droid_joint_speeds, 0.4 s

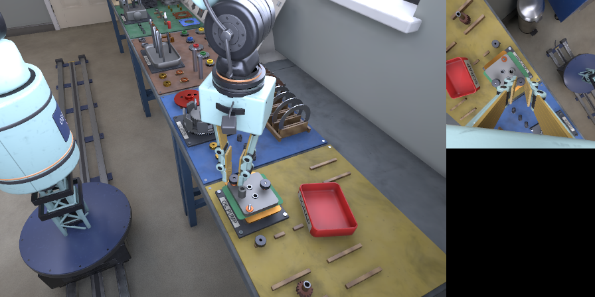R joints 48 40 106 1 34 86, 541 -556 90, 0 1 -100, -71 70 0, 23. Torso joints 152. Camera 344 -944 584, 29 66 -69, 92 -40 0

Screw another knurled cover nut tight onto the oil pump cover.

[0.00, 0.00, 0.01, 0.00, -0.01, -0.40, 0.78, 0.000]
